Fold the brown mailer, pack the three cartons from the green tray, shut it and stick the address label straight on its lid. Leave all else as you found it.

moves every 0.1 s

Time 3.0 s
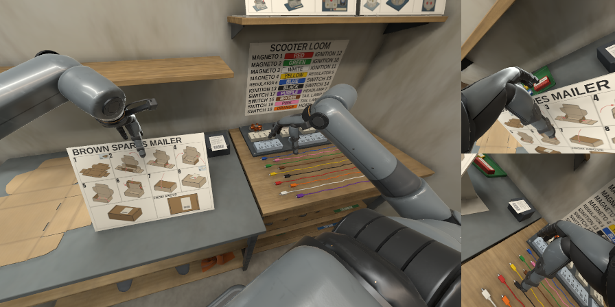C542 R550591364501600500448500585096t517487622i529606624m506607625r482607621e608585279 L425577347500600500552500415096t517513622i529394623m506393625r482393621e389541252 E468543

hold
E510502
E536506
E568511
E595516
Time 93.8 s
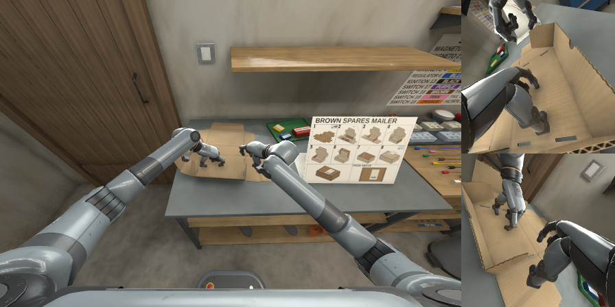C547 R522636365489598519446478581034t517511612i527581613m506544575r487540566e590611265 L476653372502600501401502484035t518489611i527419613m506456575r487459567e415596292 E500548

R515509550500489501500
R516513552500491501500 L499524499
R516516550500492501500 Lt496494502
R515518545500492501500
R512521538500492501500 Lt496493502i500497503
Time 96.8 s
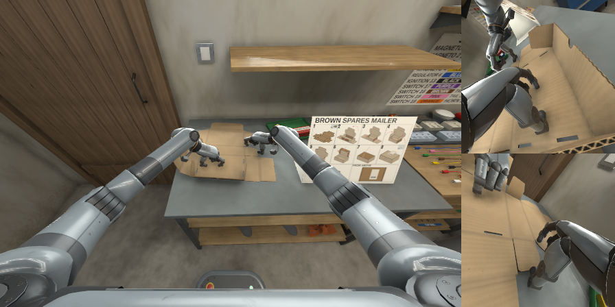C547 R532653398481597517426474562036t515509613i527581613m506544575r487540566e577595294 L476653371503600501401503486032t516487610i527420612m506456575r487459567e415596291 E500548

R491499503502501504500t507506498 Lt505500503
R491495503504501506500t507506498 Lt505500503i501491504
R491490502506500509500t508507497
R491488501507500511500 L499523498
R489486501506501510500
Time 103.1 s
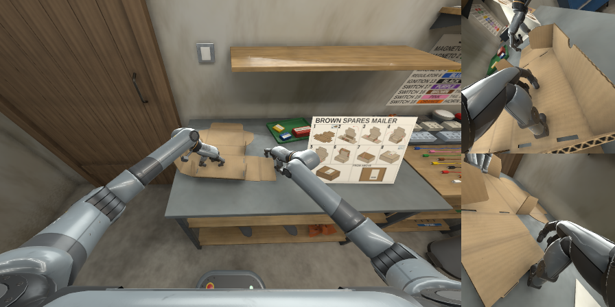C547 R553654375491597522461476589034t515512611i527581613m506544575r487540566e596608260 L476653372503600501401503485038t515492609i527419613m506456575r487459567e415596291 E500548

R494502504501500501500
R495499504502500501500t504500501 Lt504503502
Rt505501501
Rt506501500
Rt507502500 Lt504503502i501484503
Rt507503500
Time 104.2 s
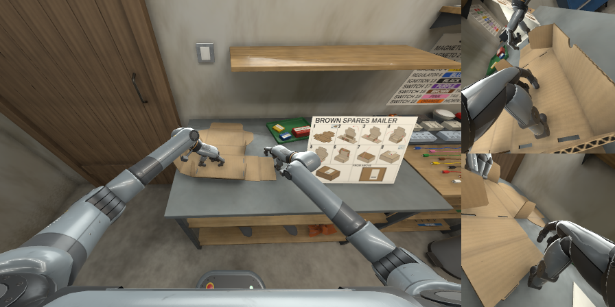C548 R552651375488595529461469587036t515510612i527581613m506544575r487540566e595609258 L476653371503600501401503486039t516493609i527419613m506456575r487459567e415596291 E500548

R492488501511501506500t509504498
R492488501511501506500t510504498
R492494503t510505498
R492500504
hold
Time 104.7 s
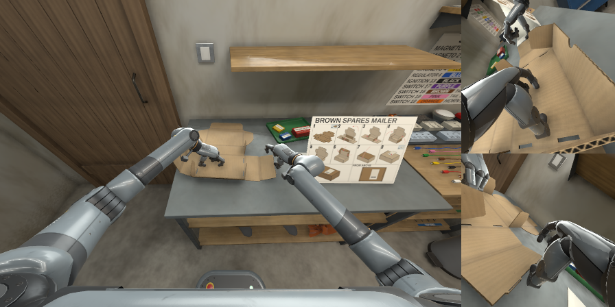C547 R551646375484590540463457582034t517512611i527581613m506544575r487540566e596611253 L476653372503600501401503486039t517493610i527419613m506456575r487459567e415596291 E500548

R493504504
Rt505502500i500498497 Li502483503
R493501503t502503500i500497500
R492498502t501506500i500494500m500500498r500500498
R491496502t501511498i499490499m500500497r500500497
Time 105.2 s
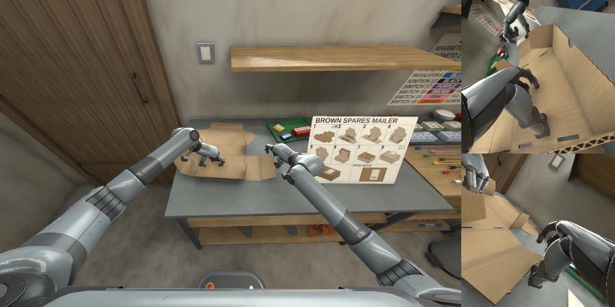C548 R551645374483590539463457582030t514513610i527576612m506544574r487540565e596611252 L476653371503600501401503486039t517493610i527418613m506456575r487459567e415596291 E500548

R490494502t503514498i499489497m500500497r500500497
R487493503499500501500t504515498i499491497m500500497r500500497 Li501485503
R484494504497500500500t504510500i500498500m500500497r500500497
R478499504494495498500t504508500i500500501m500500497r500500497
R475507503492489496500t503495499i500499499m500500505r500500505
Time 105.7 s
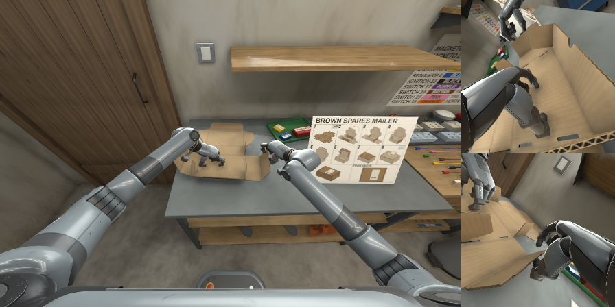C547 R543641373483593533458463583013t516525609i526567610m506544569r487540561e595611255 L476653372503600501401503485039t517492610i527418613m506456575r487459567e416596291 E500548

R474508502492486493500t502497499i500494498m500500505r500500505 Li501486503
R476504501492485489500t501497499i500499499m500500505r500500505 L500524497
R478504500492483485500t501504499i500497499m500500502r500500501
R481507500493481483500t502509497i500494497m500500498r500500498
R489508500494480482500t502513496i499490495m500500497r500500497 Li501487504
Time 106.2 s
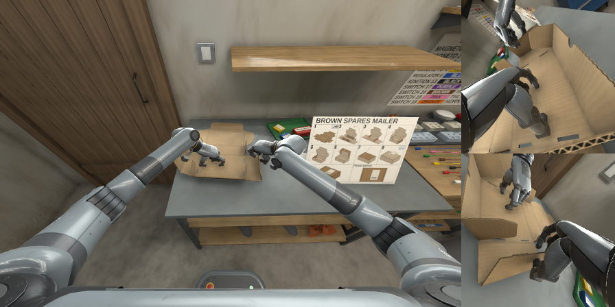C548 R533643371500598518427488568010t517525607i525560607m506544573r487540565e598600272 L476653372503600501401503486039t517493610i527418613m506456575r487459567e416596291 E500548

R496508499496480482500t502511496i499492496m500500497r500500497
R499507499499480482500m500500497r500500497 Lt503503502
R500506499502480482500t501504499i500499500m500500497r500500497
R500504500503480484500m500500497r500500497 L498524497
R502504500503482486500m500500497r500500497
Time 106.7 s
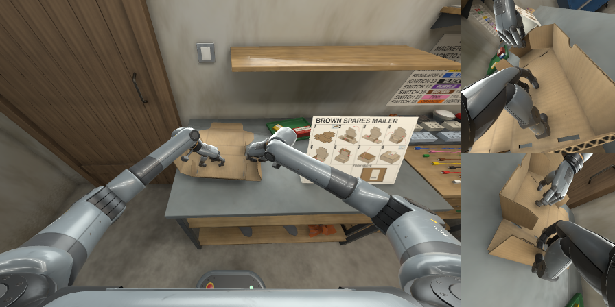C548 R533644370524594524408514536000t518534604i525554604m506544568r487540560e598592282 L476653372503600501401504486040t517493610i527418613m506456575r487459567e416596291 E500548

R502504501503485488500t501503499i500498499m500500497r500501497 Lt502503502
R502504501502488489500m500500497
R501503502502492491500t501511497i499490498
R501503503502496494500m500501498r500501499
R500503504501498496500t501507499i499494500 Li501487503
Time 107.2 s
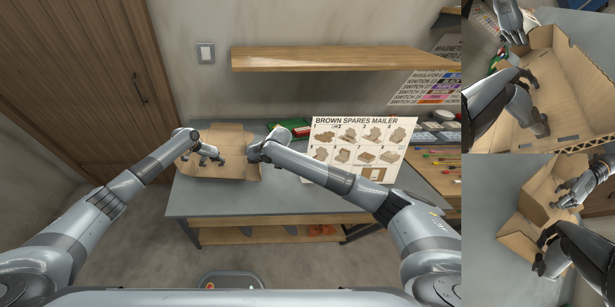C547 R534644369535588533407528522000t517535606i524551605m506545564r487542557e598589285 L476653372503600501401504485039t517493610i527418613m506456575r487459567e416596291 E500548

R501502504500499497500t501504499i500498500r500501499 L499524497
R501500504500500498500t501505498i500497499r500501499
R500498505501500499500t501507497i500496498
R496493505501500498500t501509496i499494497 Lt501503501
R492487505501500495500t502510495i500493496
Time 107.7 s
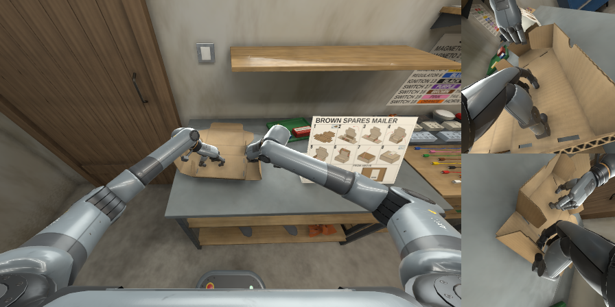C547 R533641369538586535408532522000t518536606i524551606m506545563r486543556e598588286 L476653372503600501401503485040t517493610i527419613m506456575r487459567e416596291 E500548

R485484505500499492500t502511495i500492495
R478483506499499490500t502512494i499490494
R471485506499499488500
R466489506500499488500t502514493i499488492
R462496507500498488500
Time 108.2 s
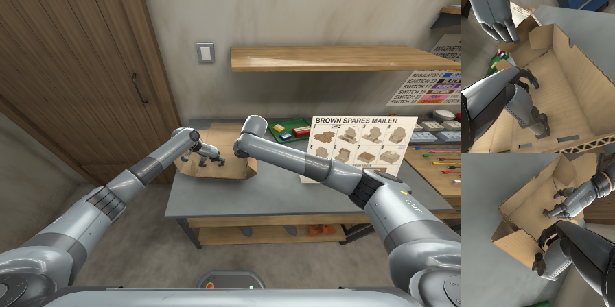C547 R520632370553576536415550520000t517536607i524551607m506545563r486543556e587585296 L476653372503600501401503485040t517493610i527419613m506456575r487459567e416596291 E500548

R462502507500498488500
R467505507500498490500 Lt501503501
R476507506499499493500t502512495i499489493 Li501488503
R491505506499500499500t501505498i500495497
R504502505500500504500t501500500i500500499
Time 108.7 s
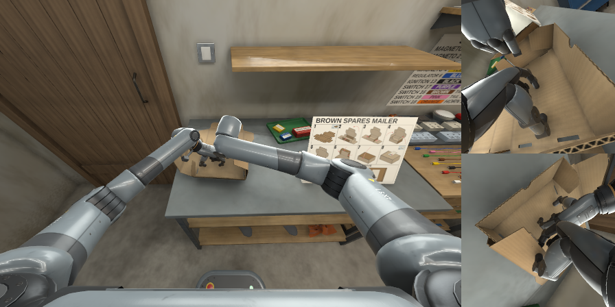C547 R509632371562569537422560519000t517535607i524552609m506545563r486543556e571583304 L477653372503600501401503485039t517493610i527418613m506456575r487459567e416596291 E500548

R514498505499501508500t500499500i500501499
R517495505498502510500t500501500i500500499
R514491504497503512500t500499500i500501500 Lt500504501
R510488504496503513500t500498500i500502500
R503485504495504514500t500491501i501510500m500499503r500499503
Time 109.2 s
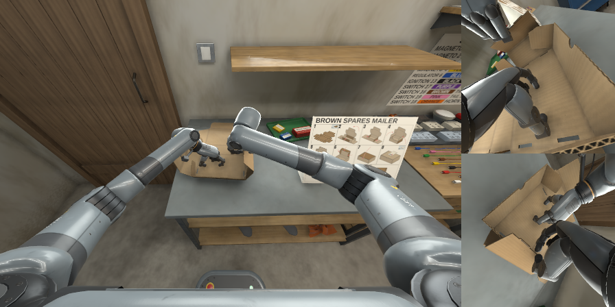C547 R515626371548582532412543520000t517533607i525554608m506545563r486543556e581584300 L476653372503600501401503485040t517493610i527419613m506456575r487459567e416596291 E500548

R497483506493504514500t500496500i500505500m500499505r500499505
R498489517493502511500t501494500i501508501m500499507r500499505
R504498530495500507500t500492501i501510501m500500506r500499505
R509507541497499504500t500494501m500500505r500499505
R512512548498499503500t500498500m500500504r500499504 Lt500504501
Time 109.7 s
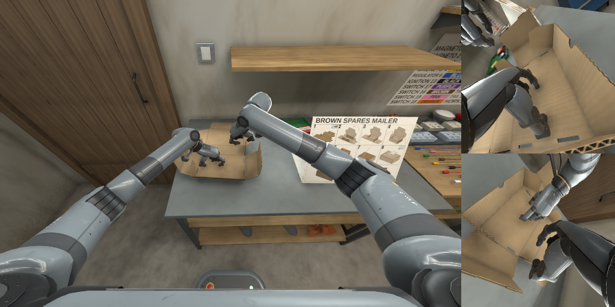C547 R516623383535591524407531519017t517522608i526568609m506544573r487541565e579581302 L476653371503600501401503485040t517494610i527419613m506456575r487459567e416596291 E500548

R511516549498499502500
R510518546498498502500r500500501
R508520538498498502500r500500501
R506521529498499502500 Lt500505500
R504516517499499502500
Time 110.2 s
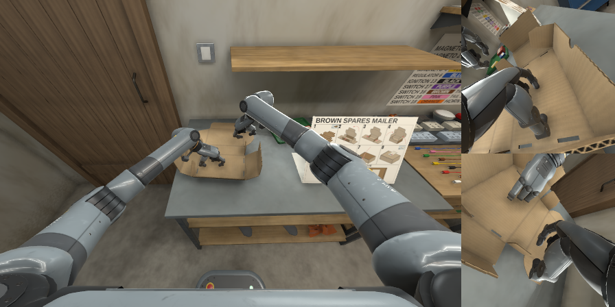C548 R521632400530593521405528516016t517523608i526569609m506544574r487540567e563575309 L476653371503600501401503485040t517494610i527419613m506456575r487459567e416596291 E500548

hold
R501504504
hold
R500505504t500502500i500498500 Lt500505500i501487503
R500514505i500498499
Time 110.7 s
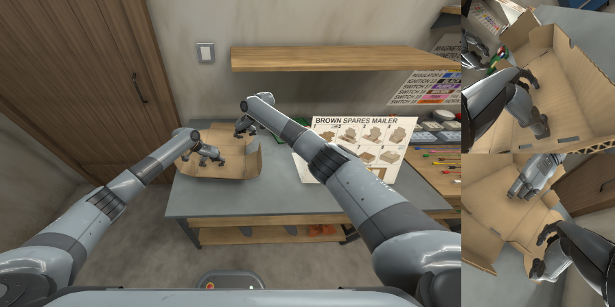C548 R521633401530593521405527515015t517524608i526568609m506544574r487540567e562575309 L476653371503600501401503485040t517494610i527419613m506456575r487459567e416596291 E500548

R501523505i500499500
R501527504i500499500 Li501486503
R500525504t501506498i500494498m500500498r500500498
R499521504t500503500i500496500m500500501r500500501
R500516504t500503501i500496501m500500501r500500501
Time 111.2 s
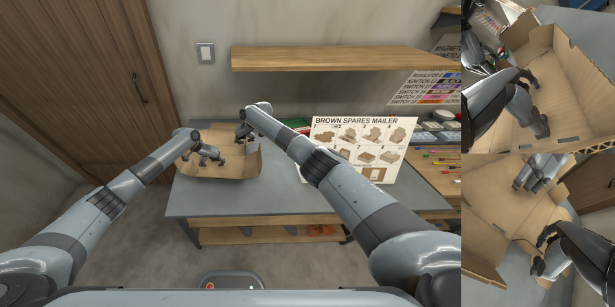C548 R522644401530593521405527515008t518529607i525563608m506543574r487540567e557578309 L476653371502600501401503485040t517494610i527419613m506456575r487459567e416596291 E500548

R500510504i500497501r500500501
Rt500502500i500496500 Lt499505500
Rt500503499i500495500
R500504503t500503499i500495500 Li501485503
Rt500503500i500495500
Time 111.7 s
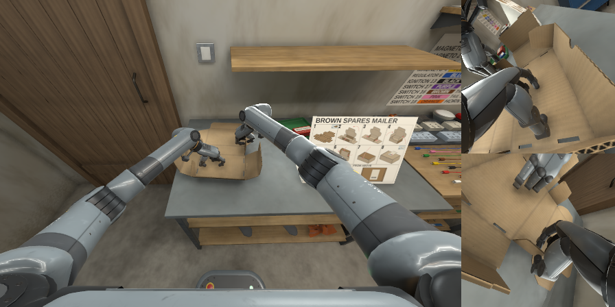C548 R522645401530593521405527515001t518532607i525557609m506544575r487540567e556578309 L476653371502600501401503485040t516494610i527419613m506456575r487459567e416596291 E500548

Rt500503500i500495500
R500503504t500503500i500495500
Rt500501500i500498500
Rt501507496i500493495m500500498r500500498
Rt502515492i499487490m500500497r500500497
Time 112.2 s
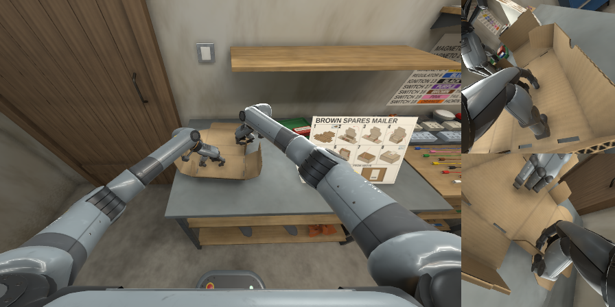C548 R521645401530593521405527515000t518534607i524553609m506544574r487540566e557578309 L476653371502600501401503484040t516494610i527419613m506456575r487459567e416596291 E500548

Rt503521488i499482485m500500497r500500497
Rt503519489m500500497r500500497
R502502502t503520489i498480485m500500497r500500497 Li501485502
R503500499t503519490m500500497r500500497
R503498496m500500497r500500497
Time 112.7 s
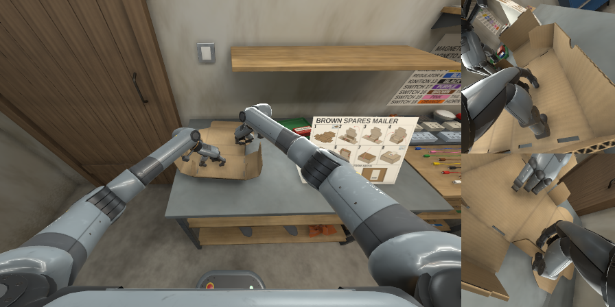C548 R521644400529593522405526516000t518538607i525554610m506544569r487540561e558579308 L477653371502600501401502485041t516494610i527417613m506456575r487459567e416596291 E500548

R504497493499500499500i498479483m500500497r500500497 L498524497
R503497489
R501495486t502516490i498478481m500500497r500501498 Li500493503
R497495483 L494524497i500497503
R495497480 L494524497i500499503
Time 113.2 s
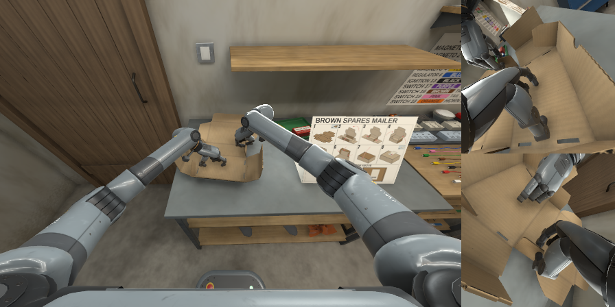C548 R520641392530593522405526517000t517538607i525554611m506544565r487541558e569584304 L477653371503600501401503485047t515496610i528410613m506456575r487459567e415596291 E500548

R495501477m500501498r500501499e520506491 Lt501503501i500501503
R495506475 L494524498i500503503
R495511475 Lt501503501i499504503
R495516477 L493524498i499506503
R495519481 Lt501503501i499507502
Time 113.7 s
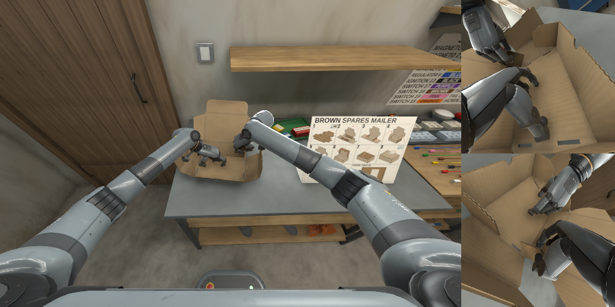C547 R518642381529593523405526517000t517535607i524552609m506545563r487542557e578588299 L477653371504600501401504485048t515498610i528412614m506456575r487459567e415596291 E500548

R495521484 Li499508502
R495522487t504521489i499481484r500501500 Li499509501
R496522489 Lt502502501i499510501
R496520494 Li499511501
R497519499 Li499512500
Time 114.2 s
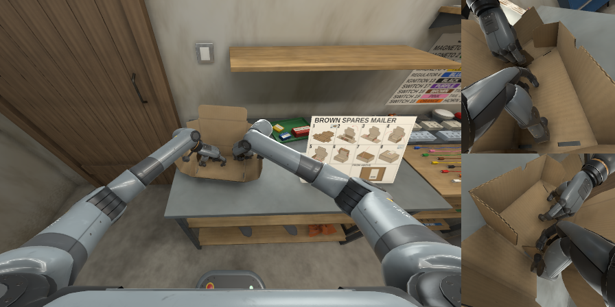C547 R517647375529593522405526517000t519534607i524551608m506545563r486543557e580592295 L477653372503600502401504485048t515499610i528413614m506456575r487459567e415596292 E500548

R497518501 Li499513500
R498519503t501522490i499483487 L491523498i499513500
R499517504t502522489 L492512499t503502501
L492498499
L494482501
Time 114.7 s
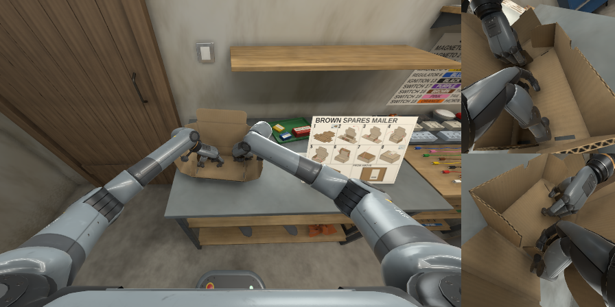C548 R517649375529593522405526517000t519532606i524550606m506545563r486543557e581592294 L476651370502600500401502484042t517500611i526427614m506456575r487459567e414596290 E500548

R501514502 L498467503501500500500t500490497i500499497
R502513500 L493463504506502504500t500481497i500501495
L484465506513505508500t500479497i500504496
R501513500 L476468503517506509500i500503497m500500499r500500499
L470472497518506509500t500501500i500502500m500500501r500501500
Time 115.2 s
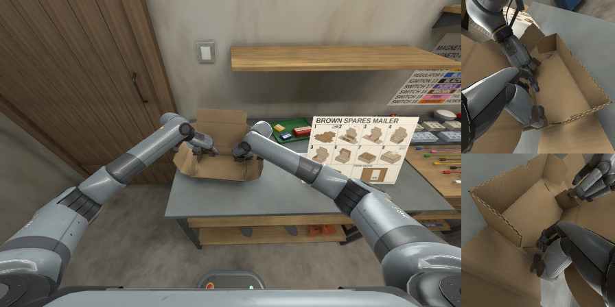C548 R517649375529593522405526517000t519532606i524550605m506545563r486543557e581592294 L468632370491597521401493491019t518478607i526430608m506456574r487459566e404591287 E500548

L470478490518506507500t499500500m500500501
L474485485516505505500t500499500i500501501r500500501e467492469
L480494483513504504500t500496500
R501513500 L484501484511503503500t501495499i500506498m500500499r500500499
L491504490506501502500t501489497i499512495m500500497r500500497
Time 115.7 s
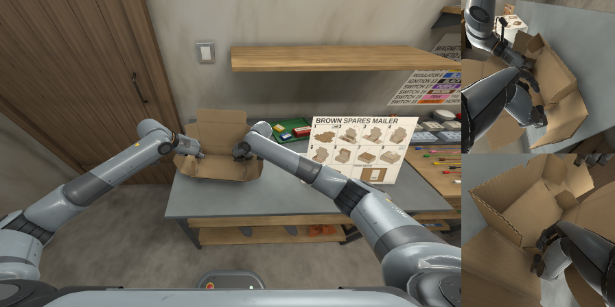C548 R517649375529593522405526517000t519532606i524550605m506545563r486543557e581592294 L456626362486587547401486496014t518476607i526434608m506456575r487460566e389588272 E500548

L497503498502500501500t499500500i500499500m500500499r500499500
Lt499503501m500500501r500500501
hold
hold
hold
L500503503
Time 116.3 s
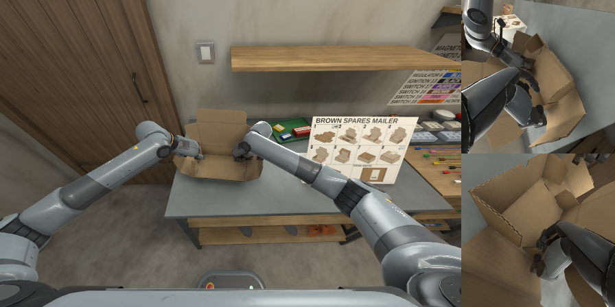C548 R517649375529593522405526517000t519532606i524550605m506545563r486543557e581592294 L456626362485587548401486495016t517476608i526431609m506456575r487460567e388588270 E500548

L500504504
L500505505
hold
hold
hold
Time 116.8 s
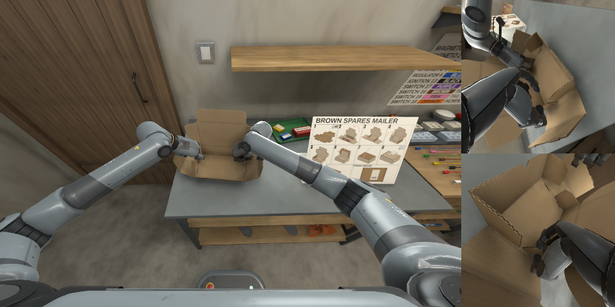C548 R517649375529593522405526517000t519532606i524550605m506545563r486543557e581592294 L456627362485587548401486495016t517476608i526431609m506456575r487460567e388588270 E500548

L501512499499502500500t500499500
L502523497t501497499i500503499m500500499r500500499
L502525498t500498500i500502500m500500499r500500501
L501521501500501500500t500499500i500501500r500500501
L500517502t501495499i500504499m500500499r500500499
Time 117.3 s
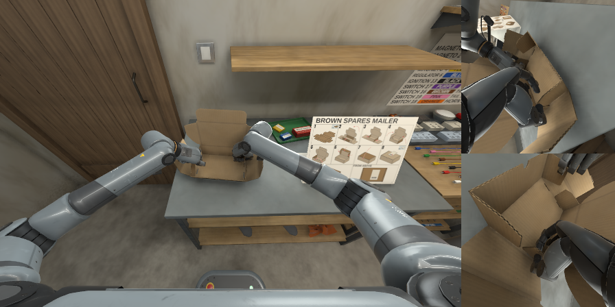C548 R517649375529593522405526517000t519532606i524550605m506545563r486543557e581592294 L456636361487587547401486498013t517474607i526433608m506456574r487460567e389591268 E500548

L500513502t500497500i500504500m500500501r500500499
Lt500497501i500504501
Lt500498501i500503501r500500501
L500502503t500498500i500504500
Lt500498500i500505500
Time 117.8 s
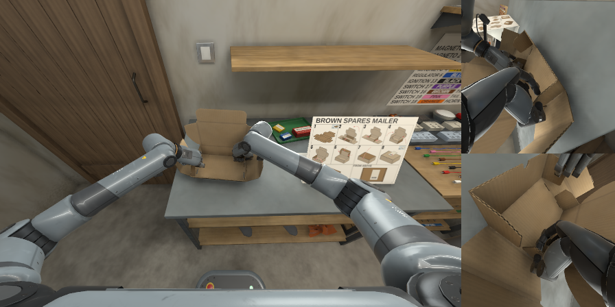C548 R517649375529593522405526517000t519532606i524550605m506545563r486543557e581592294 L456638361487587548401486498005t518469608i525440609m506456575r487460567e389592268 E500548

Lt500497500i500505500
Lt500497500i500505500
Lt500496500i500505500
Lt500496500i500505500
Lt500496500i500504500
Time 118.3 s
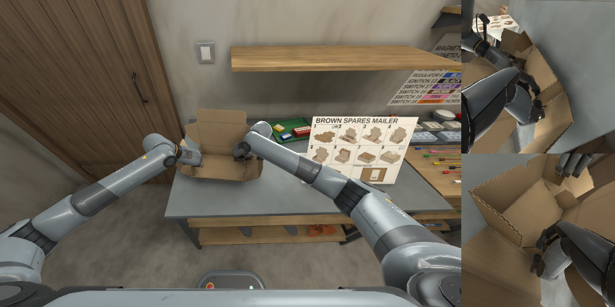C548 R517649375529593522405526517000t519532606i524550605m506545563r486543557e581592294 L456638361487587548401486498000t518465608i524447609m506456575r487460567e389592268 E500548

Lt500499499i500502499
Lt501493496i500506496m500500498r500500498
Lt501488493i499511492m500500497r500500497
Lt502487493i499512491m500500497r500500497
L499502502499500499500t502486493i499513491m500500497r500500497
L500502504497500494500m500500497r500500497
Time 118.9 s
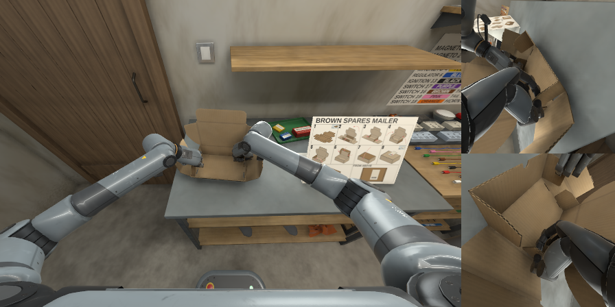C548 R517649375529593522405526517000t519532606i524550605m506545563r486543557e580592294 L457638361489588547401488498000t517463607i524447609m506456571r487460563e389592268 E500548

L500504507493500489500m500500497r500500497
L501507511485500485500t502488494m500500497r500500497
L503509515479500482500
L504512516475502480500i499513491m500500497r500499497
L503513516474505480500
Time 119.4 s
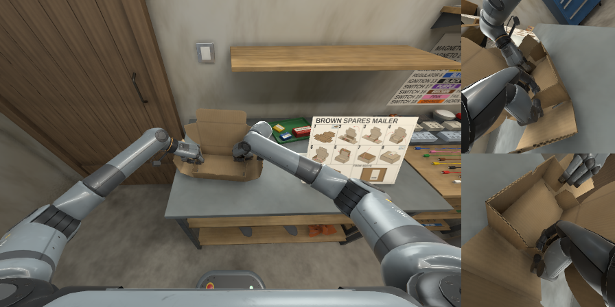C548 R517649375529593522405526517000t519532606i524550605m506545563r486543557e581592294 L459642366518597515402519498000t516462606i524448609m506456566r487459558e396593277 E500548

L503514513476506481500m500500497
L502514510481506483500r500499499
L501514506489504490500
L500515503496501496500
L498517502
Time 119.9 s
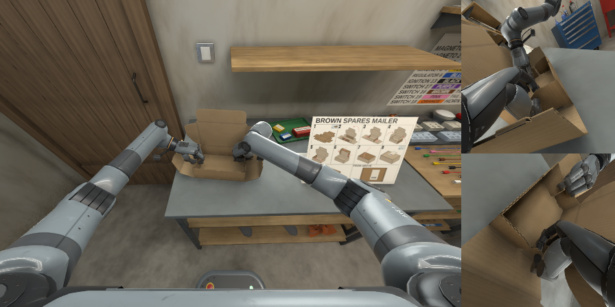C548 R517649375529593522405526517000t519533606i524550606m506545563r486543557e580592295 L461645368539592492408539499000t517461605i525446609m506456564r487458557e411592292 E500548

L498520501t503491497m500499499r500499499
Lt503490497i499515491
L498518501
hold
hold
R500508502499500499500t500512496i499492496 L498518502495501501500
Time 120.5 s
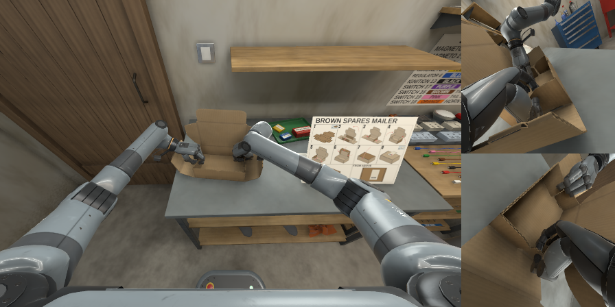C547 R517649375529593522405526517000t519533606i524550606m506545563r486543557e580592295 L461646369539592492408539499000t517460603i525446609m506455563r486457556e411592292 E500548

R500503503499500500500t500501500i500499500 L498518503492502501500
R500502504t500499500i500501500
R499501504t500501499i500499499 L497518502
R498496504t500500499i500500499 L496518502496499501500
R497489504500500500500t500501499i500499499
